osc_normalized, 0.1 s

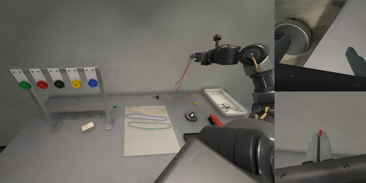R 397 -757 398, 87 -37 -34, -39 -92 1, 3. L 440 340 255, 0 0 -100, 94 -34 0, 110. Base. Camera 115 -58 640, 60 -53 -60, -67 -75 0

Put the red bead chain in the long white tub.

[-0.115, -0.128, -0.007, -0.003, -0.021, -0.036, 1.00, 0.000, 0.000, 0.000, 0.000, 0.000, 0.000, -1.00, 0.000, 0.000, 0.000]
